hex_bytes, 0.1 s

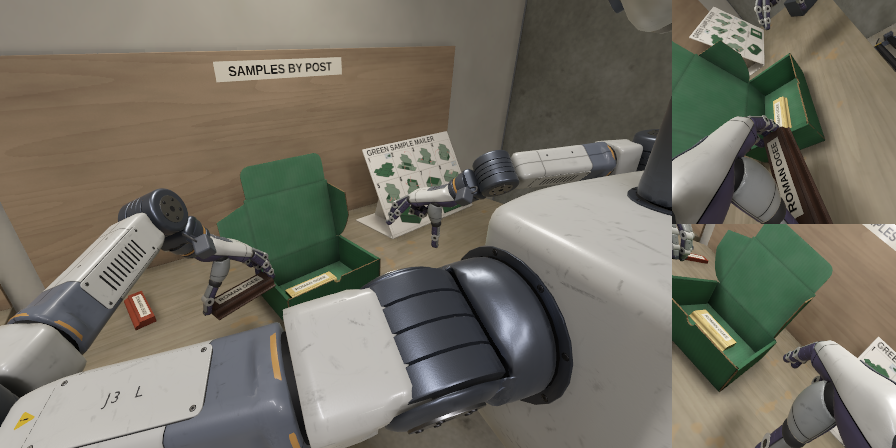R 165 359 702, -24 96 16, -77 -28 57, 96, tips 15 -12 123, 23 106 124, 6 107 125, -10 40 66, -21 39 60. L -202 385 523, 0 100 0, -65 0 -76, 96, tips 16 23 117, 21 -118 118, 4 -117 120, -12 -110 120, -27 -105 102. Base. Camera 508, -2 43 90, 100 5 0

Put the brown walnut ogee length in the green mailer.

8008008008008008000008008008008008008008008008008008008008008008008196DE7FE8037FE874000800800800800800800800800800800800800800800800800800800
